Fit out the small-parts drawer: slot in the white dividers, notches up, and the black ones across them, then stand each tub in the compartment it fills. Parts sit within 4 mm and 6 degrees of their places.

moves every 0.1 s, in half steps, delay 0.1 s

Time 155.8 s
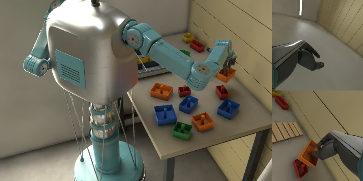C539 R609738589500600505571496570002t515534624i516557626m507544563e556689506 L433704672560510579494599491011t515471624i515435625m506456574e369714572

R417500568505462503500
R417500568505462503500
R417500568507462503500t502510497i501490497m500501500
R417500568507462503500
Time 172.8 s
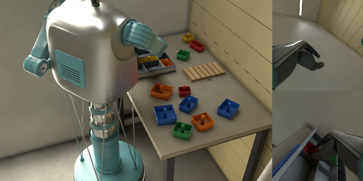C539 R476760688501600502467499595010t516529624i515565625m507544567e520710601 L433704672560510579494599491011t515471624i515435625m506456574e369714572

R509458484500498500500m500500505e537480500
R517444467500494500500m500500505e548488487
R528450443500488500500
R540466420498482500500
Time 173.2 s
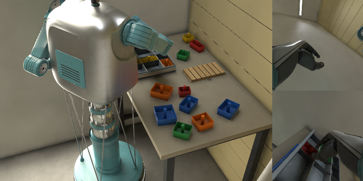C539 R478751683501600502465498594011t515529624i515566625m507543573e526707600 L433704672560510579494599491011t515471624i515435625m506456574e369714572

R545484406498478500500
R546494404498478500500
R546500402498478500500
R546500404498478500500
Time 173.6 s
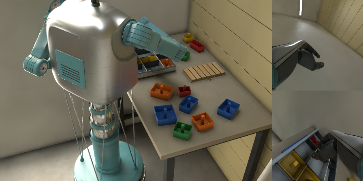C539 R488747663501600502451499587011t515529624i515566625m507543574e542708587 L433704672560510579494599491011t515471624i515435625m506456574e368714572

R546502404498478500500
R546502404498478500500
R546502404496478501500
R546502402496478501500
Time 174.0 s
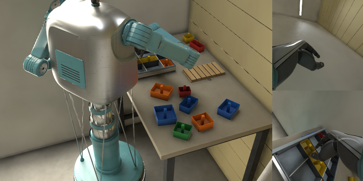C539 R497747642501600502438499578011t515529624i515566625m507543574e555707569 L433704672560510579494599491011t515471624i515435625m506456574e368714572

R546502404498478500500
R548502403498478500500
R548502403498480500500e532448403
R546502404498480500500
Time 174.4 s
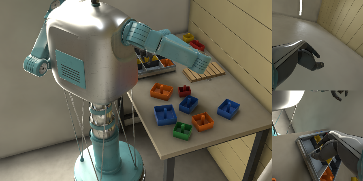C539 R507748622501600501426500567011t515529624i515566625m507543574e564700549 L433704672560510579494599491011t515471624i515435625m506456574e368714572

R546500404498478500500
R546502404498478500500
R547508406498478500500
R545516408498480500500
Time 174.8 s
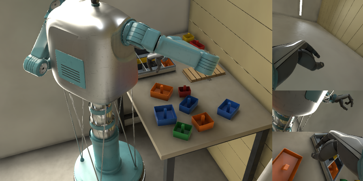C539 R517748601500600501417500555011t515529624i515566625m507543574e567687528 L433704672560510579494599491011t515471624i515435625m506456574e369714572

R538526420498482500500
R531534438498486500500
R520532463500490500500
R508524482
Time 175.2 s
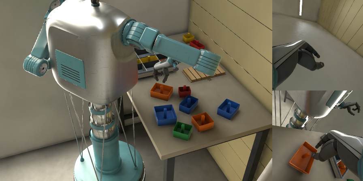C539 R524754585500600500411500545011t515529624i515566625m507543574e565678515 L433704672560510579494599491011t515471624i515435625m506456574e369714572

R503514495
hold
hold
hold
R500508500498500498500
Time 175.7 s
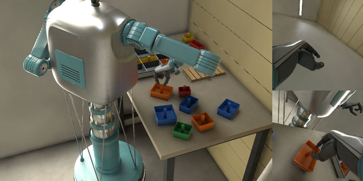C539 R525756584500600501410499544011t515529624i515566625m507543574e564678514 L433704672560510579494599491011t515471624i515435625m506456574e369714572

R500518500t500502500i500497500
R500524500t500504500i500495500
R502524500
R500520500t500503500i501495500
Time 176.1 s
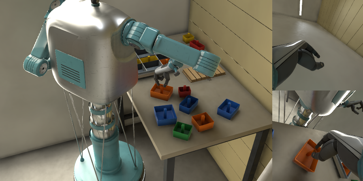C539 R525759584500600499410500544008t515531624i515563626m507543574e564680515 L433704672560510579494599491011t515471624i515435625m506456574e369714572

R500514500t500503500i501495500
Rt500503500i501495500
Rt501500500i500498499
Rt501504499i501495498m500500499
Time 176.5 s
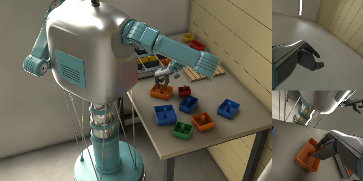C539 R525762584500600499410500544003t515533624i516558626m507543574e564682515 L433704672560510579494599491011t515471624i515435625m506456574e369714572

Rt501508498i501491497m500500497
R500498502t500510497i501491497
R500488502t500511497i501490497m500500497
R500472502500498500500m500500497
R498446502m500500497
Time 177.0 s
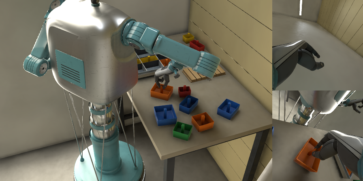C539 R525761584500600499410501544002t515534624i516557625m507543571e564681515 L433704672560510579494599491011t515471624i515435625m506456574e369714572

R498426511502494500500t502510497m500500497
R494422538504484501500
R490430568505474503500m500500497
R487452591507464505500e521544598
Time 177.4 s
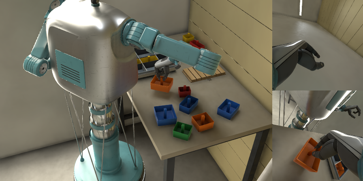C539 R525748588501600501408500539002t515534624i516557626m507544567e565678516 L433704672560510579494599492011t515471624i515435625m506456574e369714572

R485474601507458505500t501510497m500500497
R484488606507458505500
R485496608510458506500
R485500610510456506500m500501499
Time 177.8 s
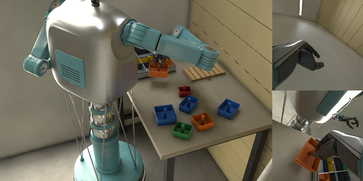C539 R522740609496600506401495511002t515534624i516557626m507544564e569688539 L433704672560510579494599491011t515471624i515435625m506456574e369714572

R485504608508458507500
R487506597506462507500
R489510582505468505500
R492512555505478503500
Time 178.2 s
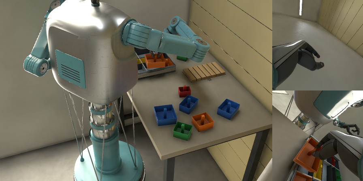C539 R519741631488599508403490480002t515534624i516557626m507545563e563694567 L433704672560511579494599491011t515471624i515435625m506456574e369714572

R494512530502488502500
R498506511502496500500
hold
hold
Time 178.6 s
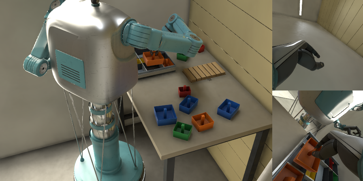C539 R517743639485599509406489468002t515534624i516557626m507545563e558695578 L433704672560511579494599491011t515471624i515435625m506456574e369714572

R502514500502502500500
R503526497502504502500
R503528497
R502522500e500502498
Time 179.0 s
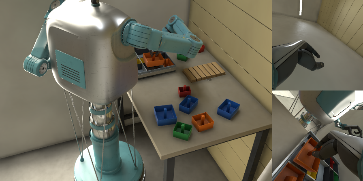C539 R518746639485598510405489470002t515534624i516557626m507545563e558696576 L433704672560510579494599491011t515471624i515435625m506456574e369714572

R505514497
R511506495
R505506497497500497500
R498508500494500493500
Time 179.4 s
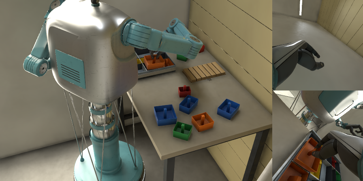C539 R519749638485598510405489470002t515534624i516557626m507545563e558697576 L433704672560510579494599491011t515471624i515435625m506456574e369714572

R491516506493500487500
R488528509490500484500
R486540509490500484500
R488544509491500486500
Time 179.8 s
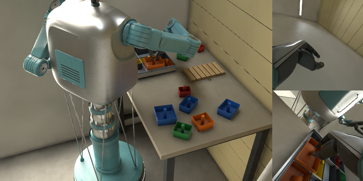C539 R518753639493600505405495470002t515534624i516557626m507545563e556697579 L433704672560510579494599491011t515471624i515435625m506456574e369714572

R493536504494500491500
R496524501
R500512500
hold
